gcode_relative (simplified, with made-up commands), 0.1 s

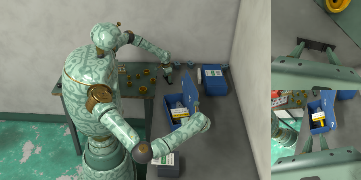R 500 -191 216, -8 74 -67, 99 11 0, 24. L 476 474 17, 13 6 -99, -28 96 2, 74. Base. Camera 260 -1200 1222, -2 79 -61, 100 -2 -5

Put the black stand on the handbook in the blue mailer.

T2 G91 G1 X0.0 Y0.0 Z0.0 A-0.2 B0.0 C0.0 S74.5
